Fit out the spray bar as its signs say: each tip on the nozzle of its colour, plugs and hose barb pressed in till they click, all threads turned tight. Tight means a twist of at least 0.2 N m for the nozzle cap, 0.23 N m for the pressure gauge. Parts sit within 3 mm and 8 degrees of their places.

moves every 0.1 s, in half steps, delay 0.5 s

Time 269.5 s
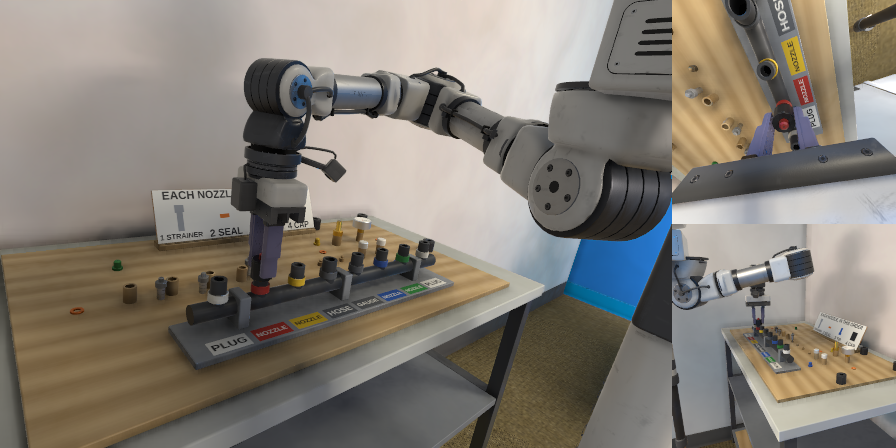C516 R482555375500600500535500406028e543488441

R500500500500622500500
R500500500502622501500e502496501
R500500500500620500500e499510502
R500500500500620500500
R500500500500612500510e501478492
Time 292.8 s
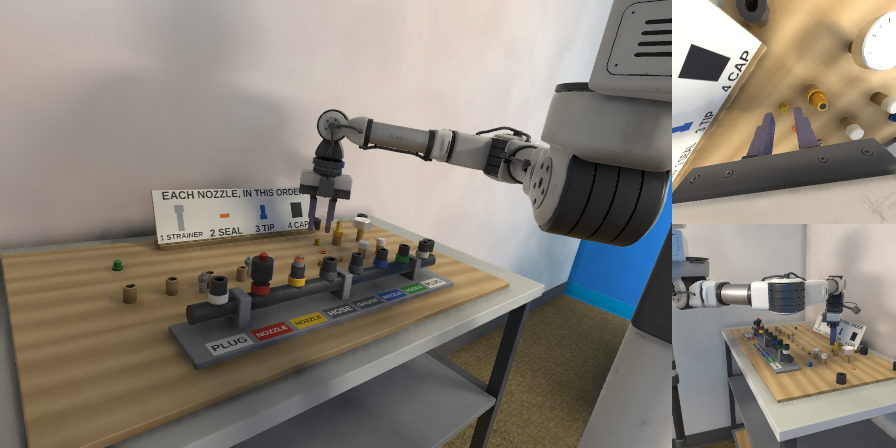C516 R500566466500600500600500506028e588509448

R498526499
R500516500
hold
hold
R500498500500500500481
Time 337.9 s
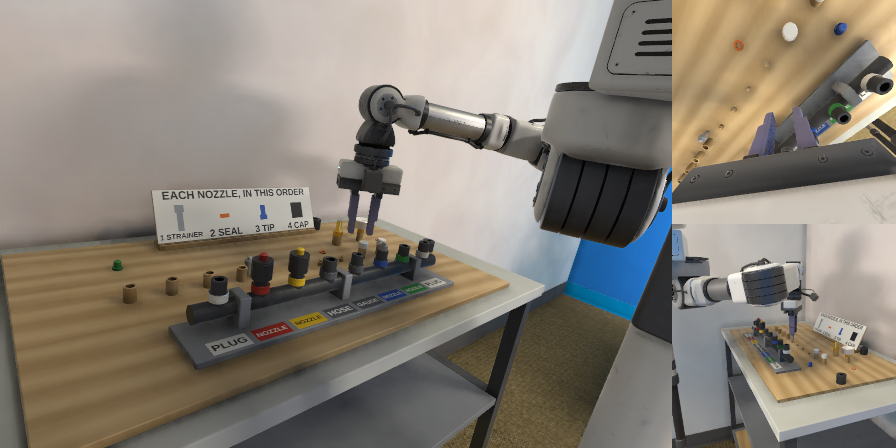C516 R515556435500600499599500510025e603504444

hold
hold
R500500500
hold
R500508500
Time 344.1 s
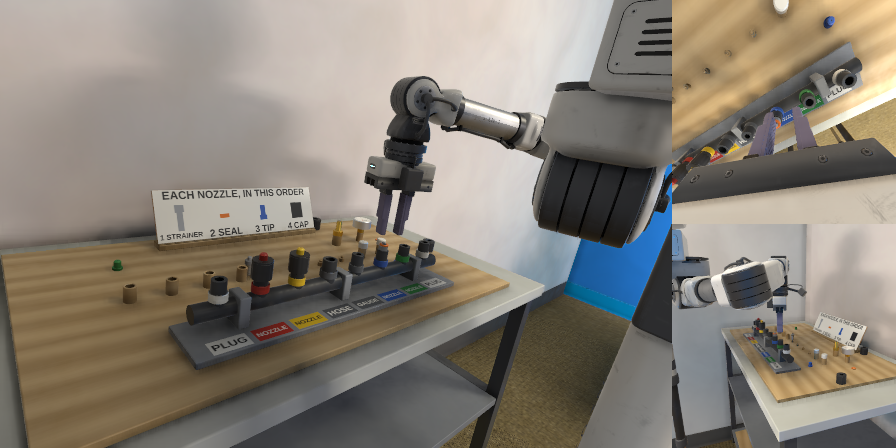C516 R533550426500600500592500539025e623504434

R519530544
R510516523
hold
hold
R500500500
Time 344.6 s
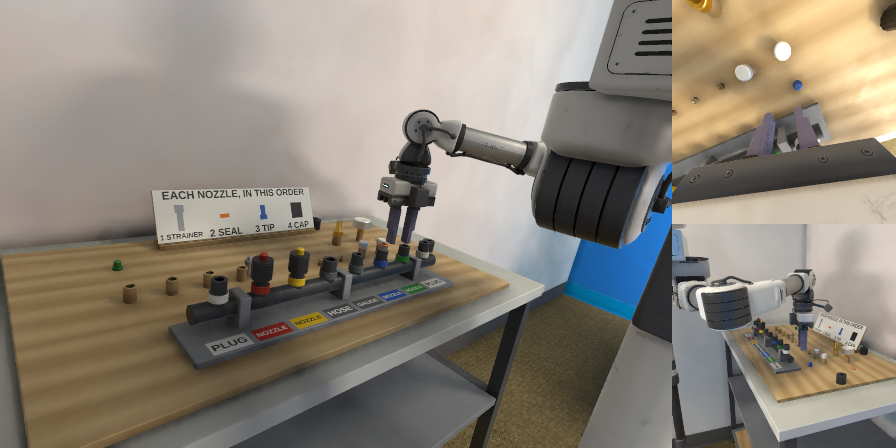C516 R543563449500600500588500548028e630513429

hold
R500508500
R500524500
R500532500
R500530500
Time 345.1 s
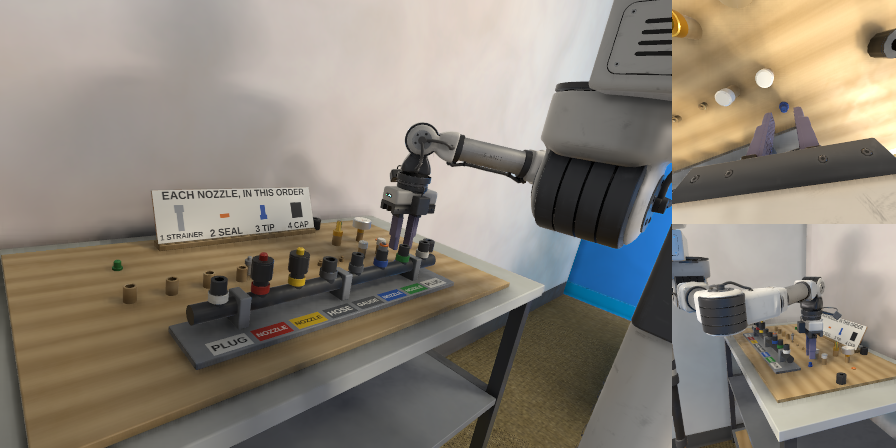C516 R545566454500600500587500549028e631514428

R500522500
hold
R498502499
R498500499500498500480
R500500500
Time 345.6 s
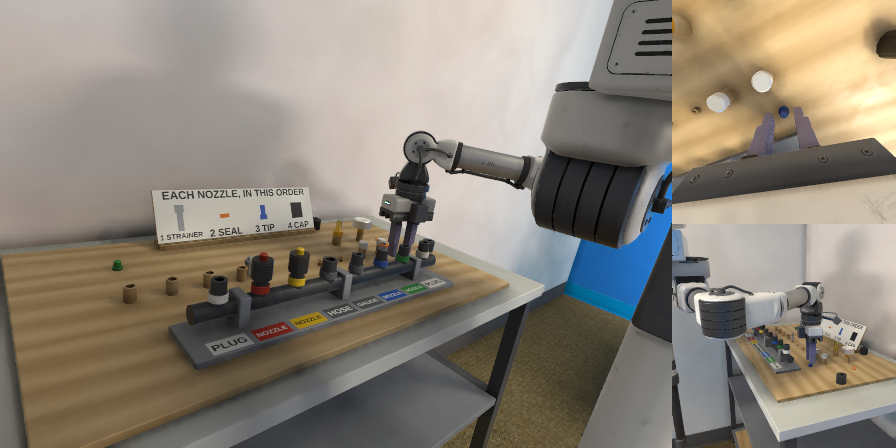C516 R545572454500600500587500549028e631516428

hold
hold
hold
hold
hold
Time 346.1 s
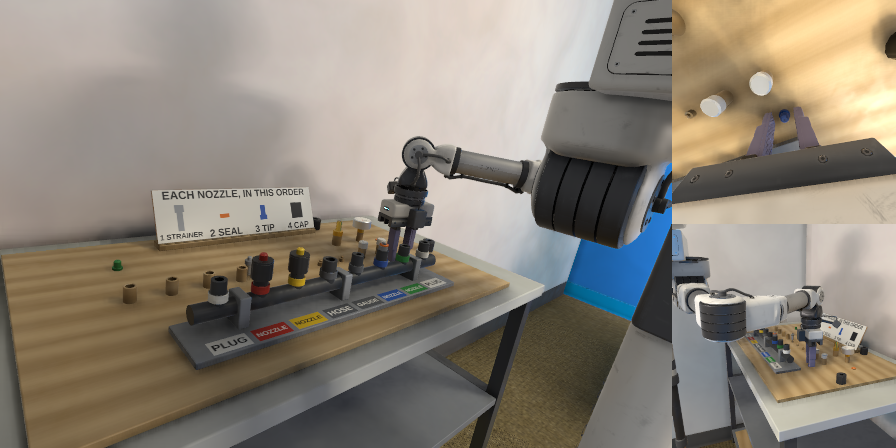C516 R544573454500600500587500549028e631517428

hold
R499486497
R499468493
R492450477e498482504
R483438458e490478509
R472426437
R467420422
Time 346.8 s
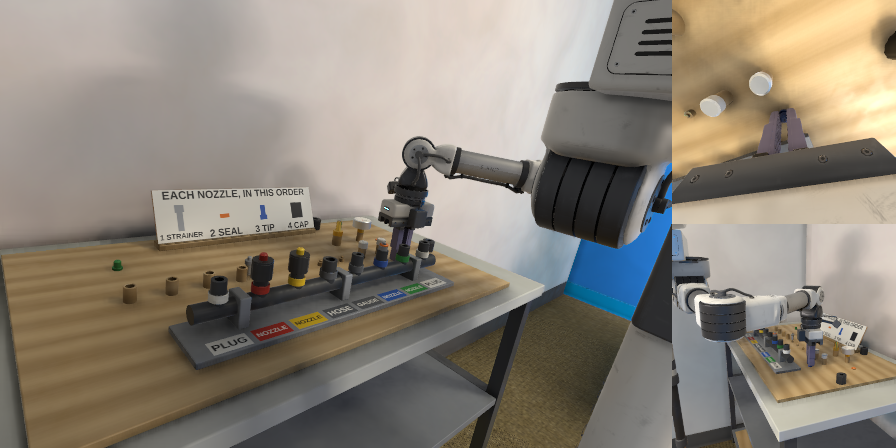C516 R545573454500600500587500549010e631516428

R463428411500498500500e468440519
R461434406e468414515
R460448403e458424517
R462464409e452450521
R472484430
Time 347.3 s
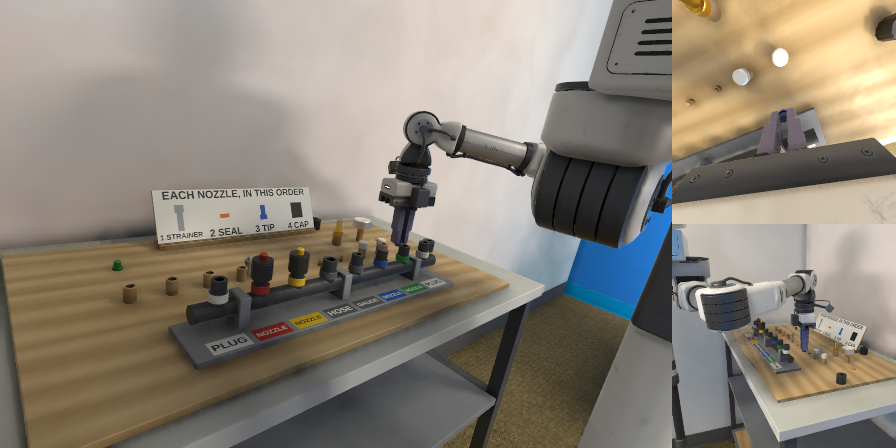C516 R540557443500600500587500549010e628508431

R481496456
R489500478497498501500
hold
hold
hold
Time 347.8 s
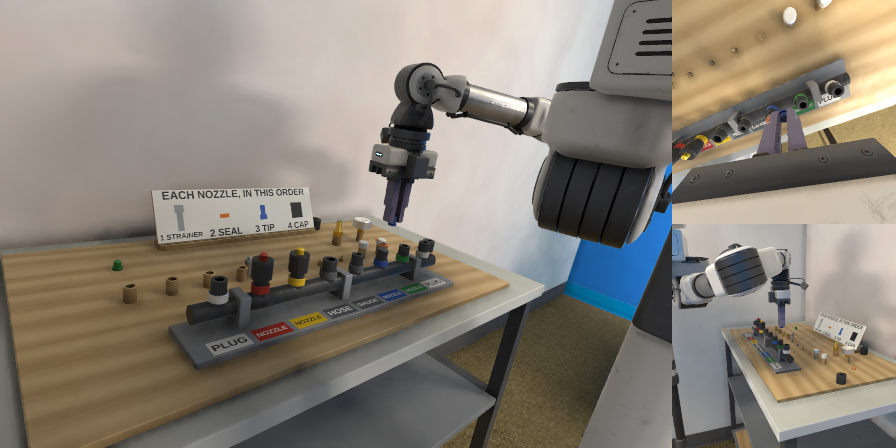C516 R530542419500600501587499550010e617492436

R500516500
R499530502
R500532500
R500528500
R500522500
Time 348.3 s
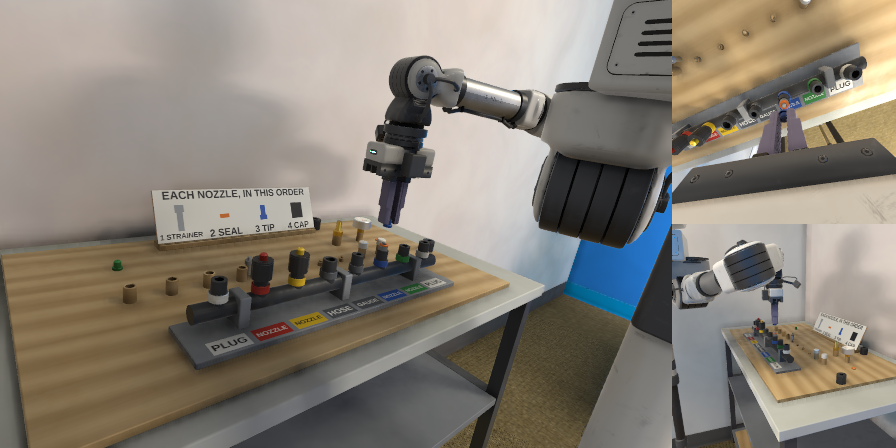C516 R528542415500600500586500551010e615492437

R500514500
R500508500
hold
hold
R500502500500500500513
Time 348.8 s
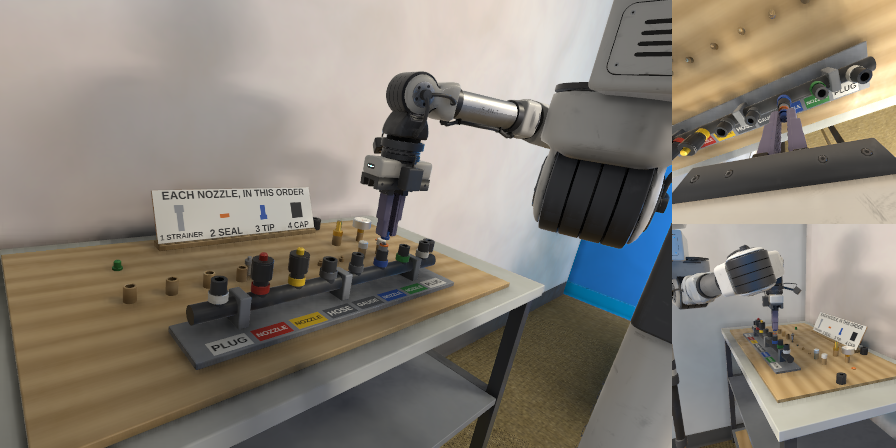C516 R528549415500600500586500551010e616495437

hold
hold
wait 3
R502490501
R501476503
R511472520
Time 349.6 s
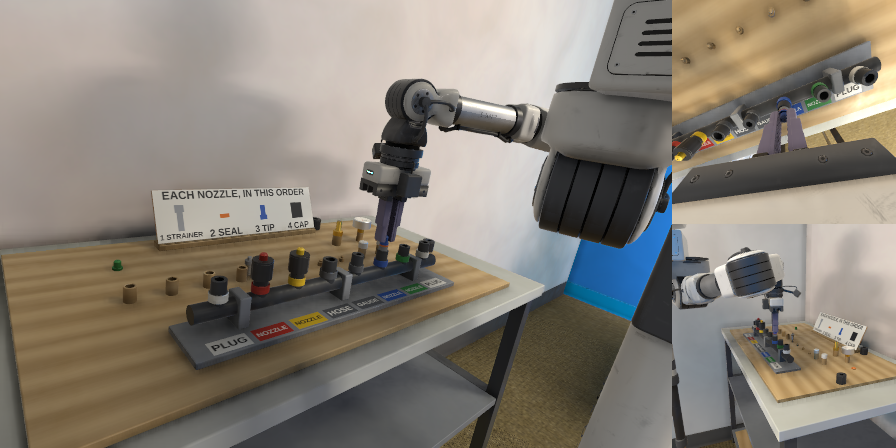C516 R528550415500600500586500551010e616496437

R528480548
R544494577500498500517
R557508597
R563520606500498500500
R564526608501498498500
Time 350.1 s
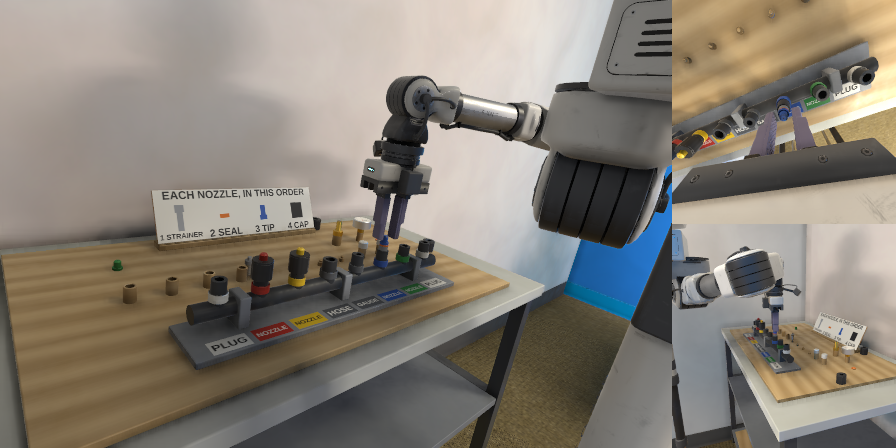C516 R528547416500600500586500551023e617495436

R562532608501496498500
R562534608
R562534608502498501500
R562536608502498501500
R559538604
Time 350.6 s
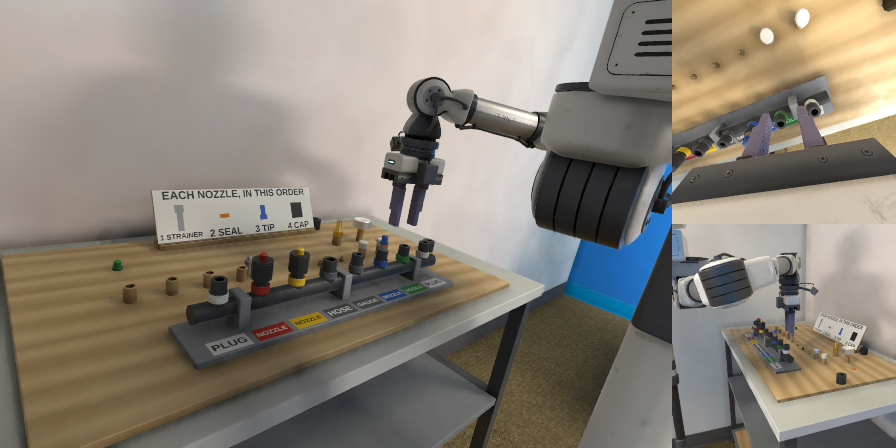C516 R542549439499600500585501552040e632502427

R555536598503498499500
R545532581
R531522556
R516512530
R504504512
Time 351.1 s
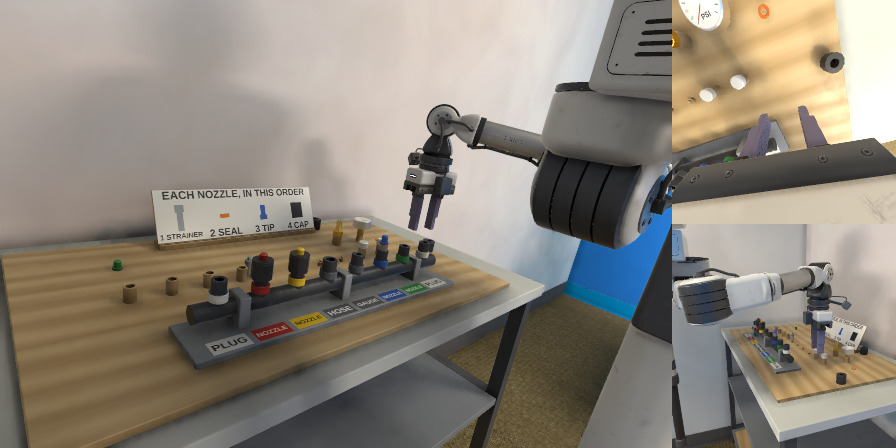C516 R559558467499600499584501554040e637509423

R499500502500498500500
hold
hold
R500510500
R500520500
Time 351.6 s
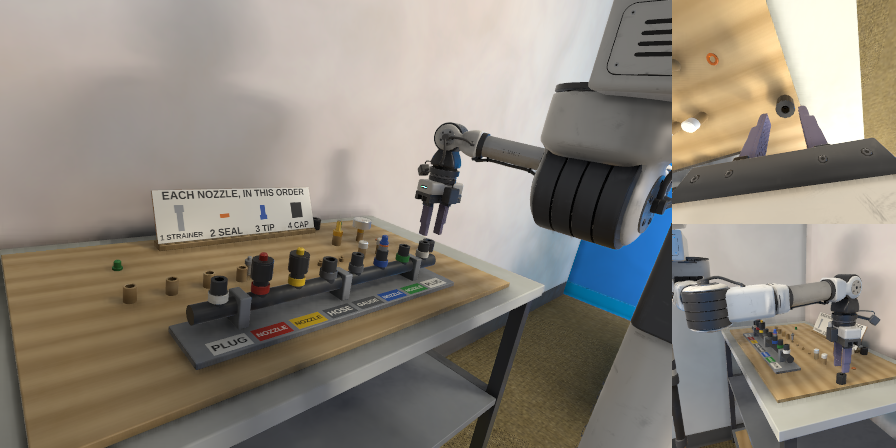C516 R568564483500600500584500555040e636511424

R501532498
R501536498
R500530500
R500520500
R500510500
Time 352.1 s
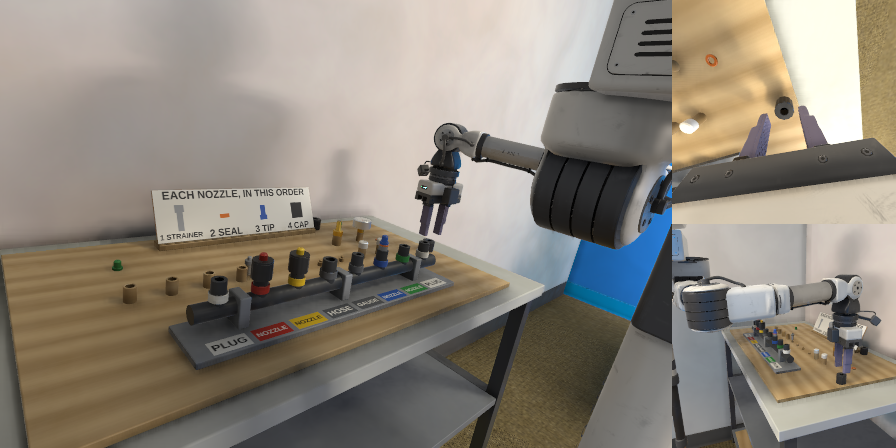C516 R568566483500600500583500555040e636512424

hold
hold
R500500500500500500481
hold
hold
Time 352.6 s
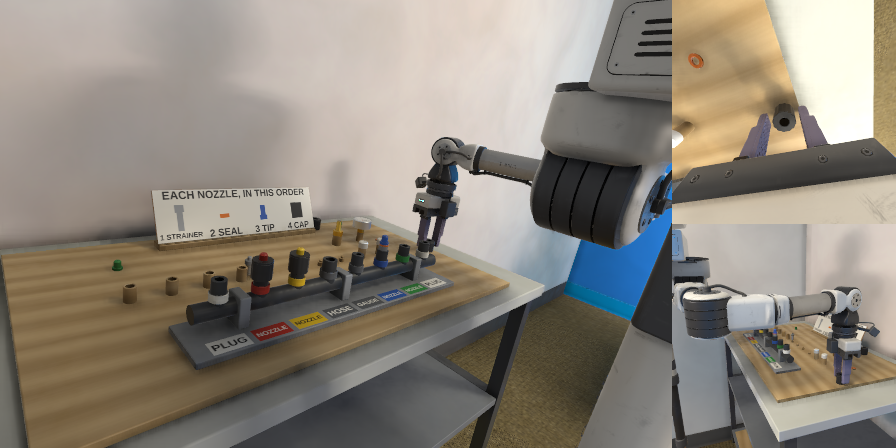C516 R568573483500600500583500555040e636515423

hold
hold
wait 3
R500500500500500500492
hold
hold
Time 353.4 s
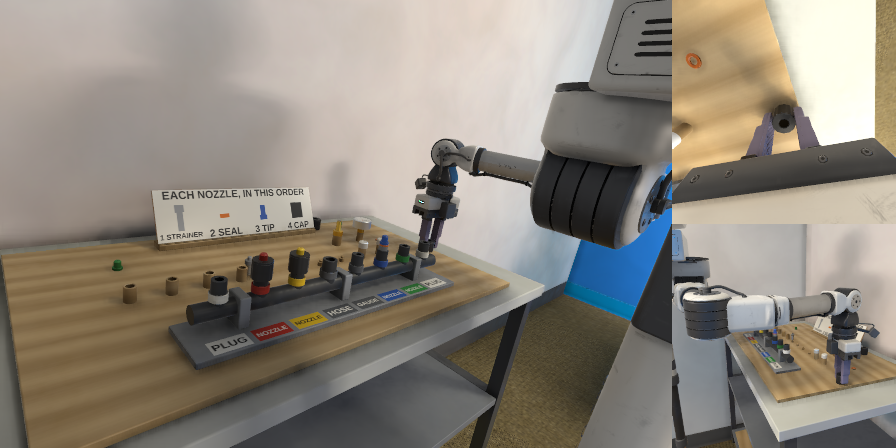C516 R568573483500600500583500555028e636515423

R499484497
R495468491500496500500
R481452468500488500500
R466446441500478500500
R454442418500470500500
R446440406498466499500
R440444398498462499500
R437448394498460499500
R437452394498458499500
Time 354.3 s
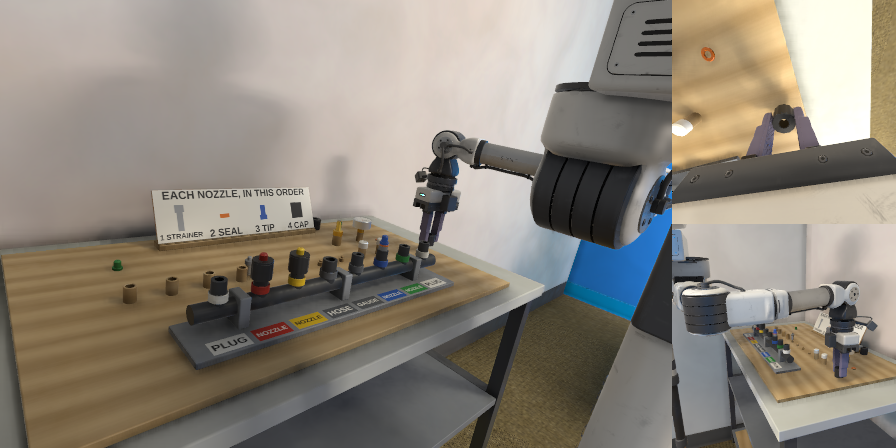C516 R565565478500600500580500560028e637510423

R436456392498456499500
R435464389499452502500
R435470391499450502500
R437478394497452501500
R443486403498454499500
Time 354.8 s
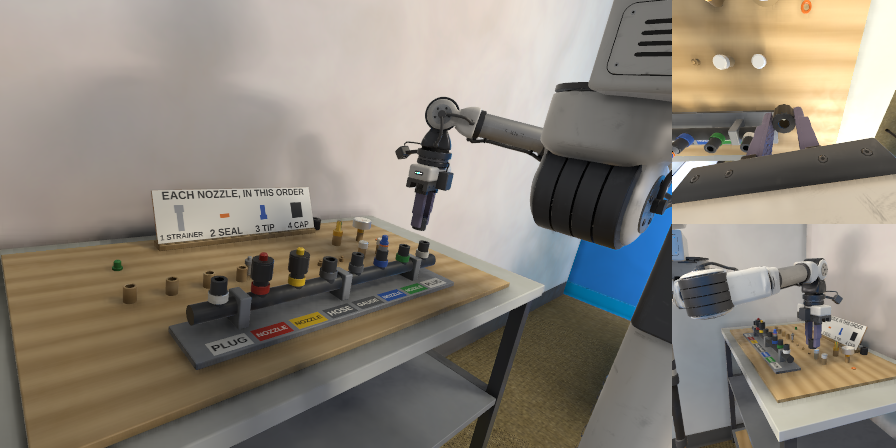C516 R550550452500600501555499584028e634502425

R456496428498464499500
R471502454497476501500
R487502479
R496500494
R498500499500500500500
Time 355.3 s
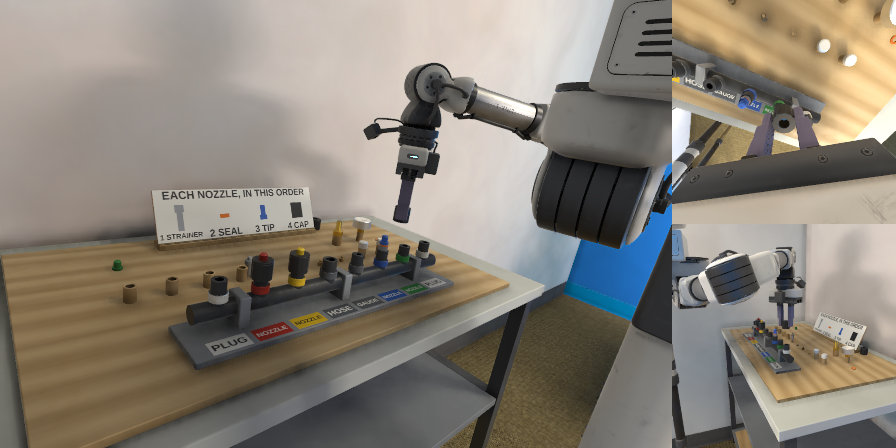C516 R533542423500600501514499599028e620497435

hold
R500502500500498500500
R500512500500496500500
R500524500500492500500
R500536500500486500500
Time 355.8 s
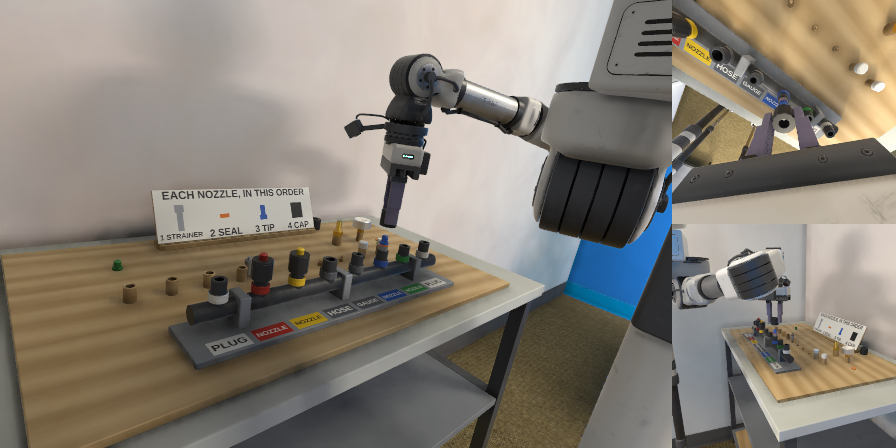C516 R528541415500600500500500600028e614497438

R500542500500482500500
R500536500500486500500
R500526500
R500520500
R500516500
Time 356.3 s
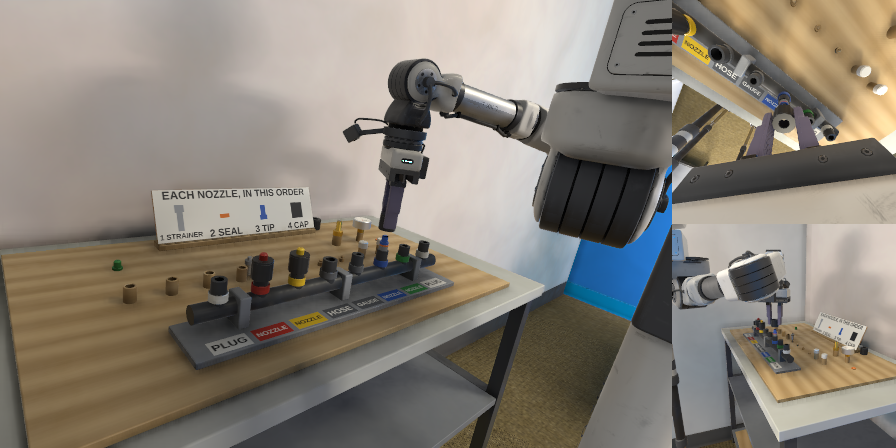C516 R528544415500600500496500600028e614498439

R500508500
hold
hold
R500502500500550500500
R500502500500600500500
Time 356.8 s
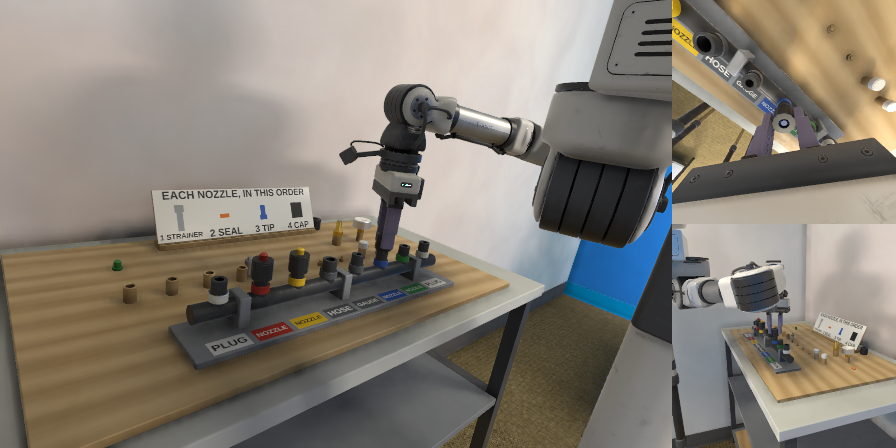C516 R528553415500600500487500599028e615504439

R500502500500620500500
R500502500500622500500
R500502500500622500500
R500502500500622500500
R500502500500620500500
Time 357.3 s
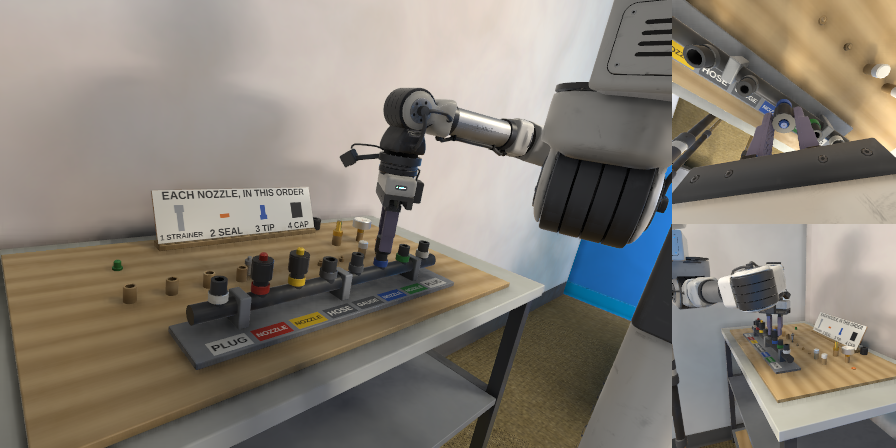C516 R528554415500600500522500598028e615502439

R500502500500620500500
R500502500500620500500
R498502499500620500500
R498502499500622500500
R498502499500622500500
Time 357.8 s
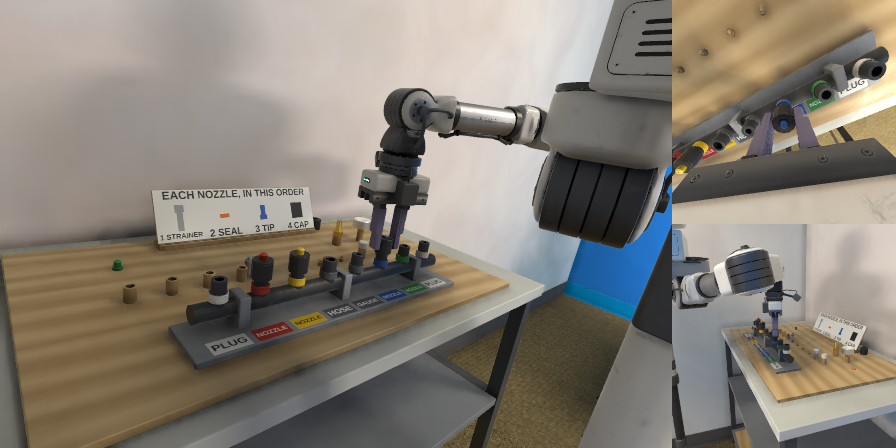C516 R528554415500600500597500522028e616493437

R500502500501620498500e493478495
R500502500500620500500e496502500
R498502499500620500500e500496500
R498502499500620500500e497506503
R498502499500620500500e497498501
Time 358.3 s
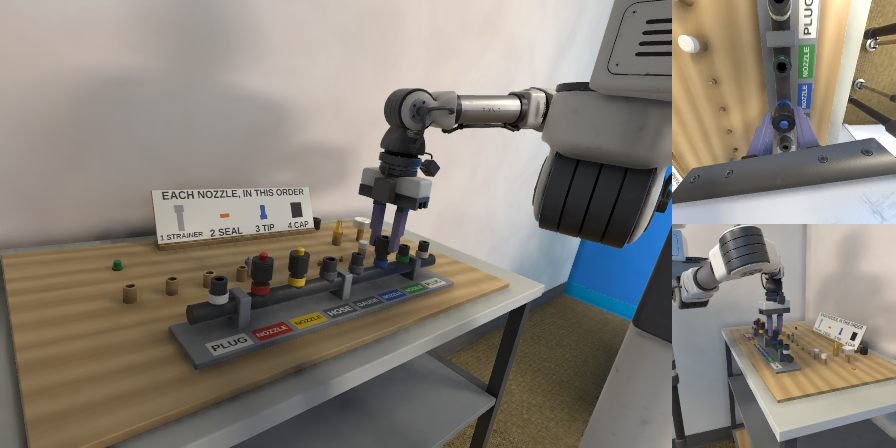C516 R528554415500600500562500422028e616482433

R500502500500622500500e496500500
R500502500500622500500e496502500
R500502500500620500500e498500499
R500502500500620500500e501508503
R498502499500620500500
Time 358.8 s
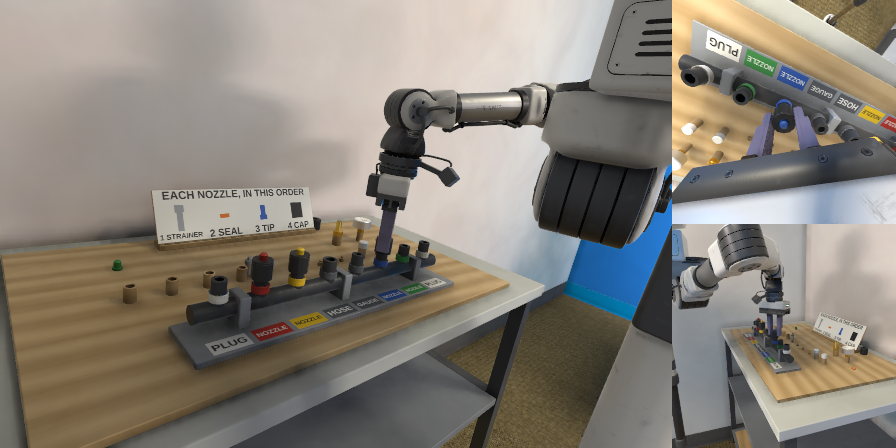C516 R528554415500600500457500410028e616481433

R498502499500620500500e497502503
R500502500500620500500e499506502
R500502500500620500500
R500502500500614500500e494468489
R500502500500572500500
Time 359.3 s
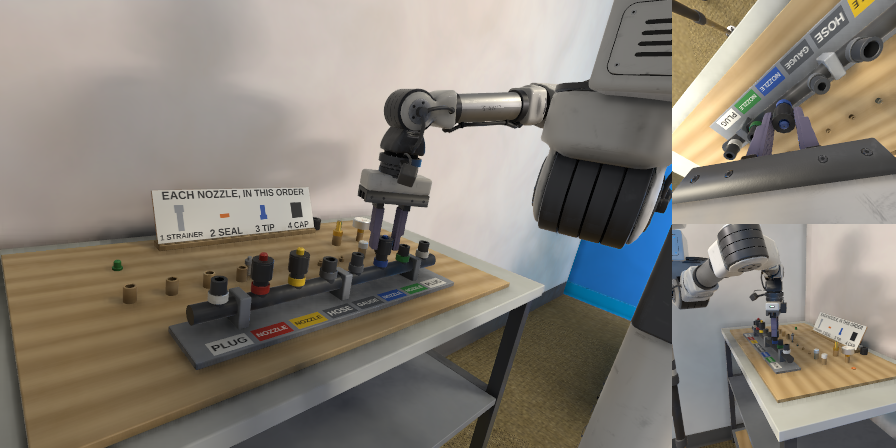C516 R528554415500600500400500500028e616481433

R500502500500526500500
hold
hold
R498502499500500500510
R498502499500500500509
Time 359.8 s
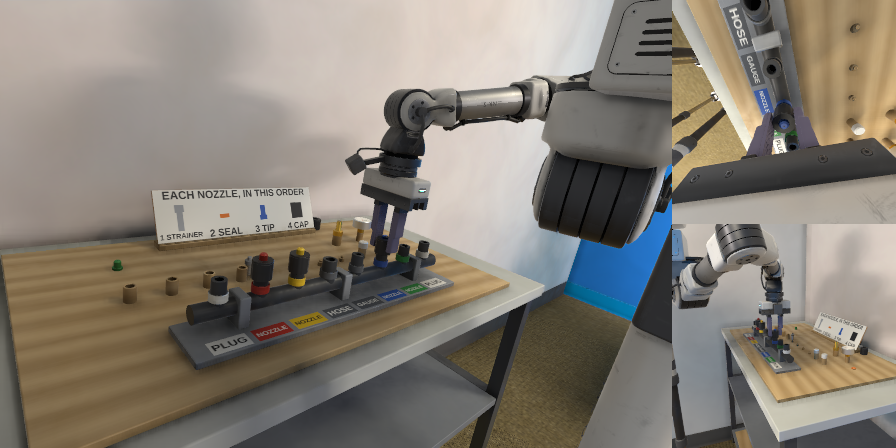C516 R528554415500600500443500582028e615477432

hold
R500502500500498500500
hold
R500500500
R500500500500492500500
R500498500500452500500
R500498500500410500500
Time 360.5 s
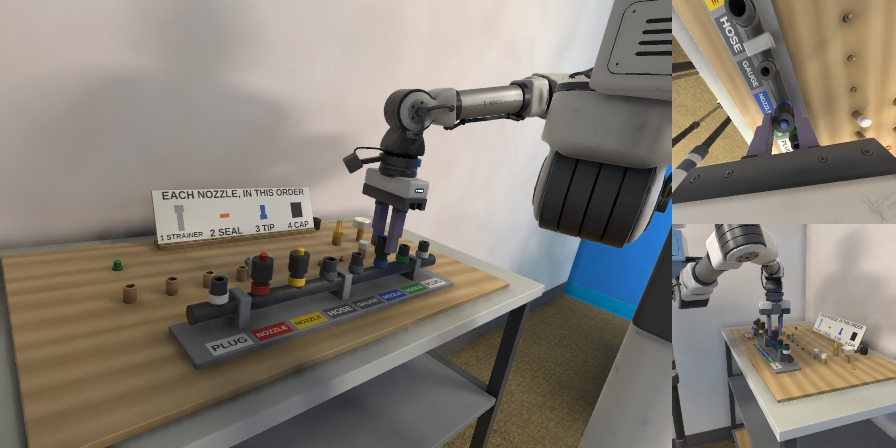C516 R528554415500600500445500584037e615477432

R499498502500390500500
R500500500500384500500e503544514
R500500500500384500500
R500500500500384500500
R500500500500386500500
